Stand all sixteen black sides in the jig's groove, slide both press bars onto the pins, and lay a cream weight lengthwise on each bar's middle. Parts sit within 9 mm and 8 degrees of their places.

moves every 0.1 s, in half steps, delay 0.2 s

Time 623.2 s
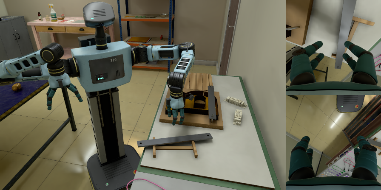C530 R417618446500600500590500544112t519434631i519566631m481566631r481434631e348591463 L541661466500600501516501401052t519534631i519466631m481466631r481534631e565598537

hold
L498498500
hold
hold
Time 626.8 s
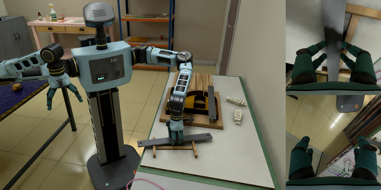C530 R417618446500600500590500544112t519434631i519566631m481566631r481434631e348591463 L542685457500600500513500401033t519525630i519476631m481476630r481525631e561608528

L498414504
L498406502
L498406502
L498422502
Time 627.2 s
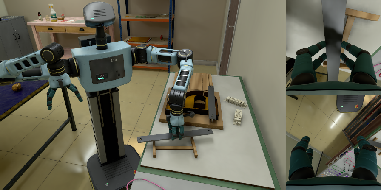C530 R417618447500600500590500544112t519434631i519566631m481566631r481434631e348591464 L542674457500600500513500401033t519525630i519476631m481476630r481525631e562603530

L500438502
L498460504
hold
hold
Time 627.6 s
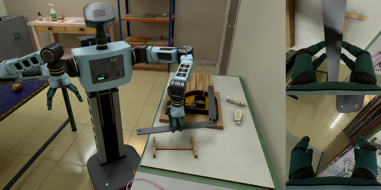C530 R417618446500600500590500544112t519434631i519566631m481566631r481434631e348591464 L542665457500600500513500401033t519525630i519476631m481476630r481525631e562600531

hold
L500492502
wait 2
B496505497
B488513492
B480523487
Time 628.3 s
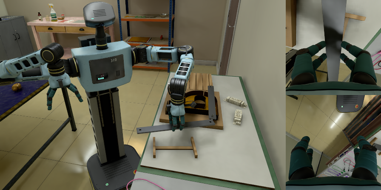C530 R417618447500600500590500544112t519434631i519566631m481566631r481434631e348591465 L542664457500600500513500401033t519525630i519476631m481476630r481525631e562599531

B472531482
B466539478
B462544475
B460547473
